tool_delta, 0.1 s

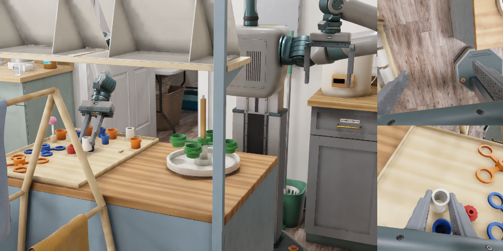R -383 556 1876, -19 70 -68, -96 0 27, 33. L 472 314 1763, 0 100 0, -91 0 42, 128. Base. Camera 618, 0 26 97, 100 0 0

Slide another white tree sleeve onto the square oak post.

R525456473505500495468 L500500500 B500500500
